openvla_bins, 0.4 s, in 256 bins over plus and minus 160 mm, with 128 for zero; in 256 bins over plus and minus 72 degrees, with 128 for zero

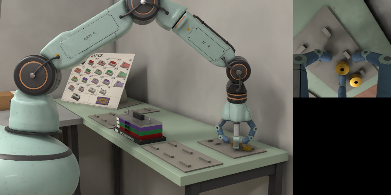R 290 154 1207, 4 96 28, 74 16 -66, 48, tips 0 -32 132, 28 16 133, -28 17 132. Base. Camera 374, -2 -98 -17

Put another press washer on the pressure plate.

131 126 138 128 128 128 85 128 128 128 128 128 128 128 127 129 128 128 128
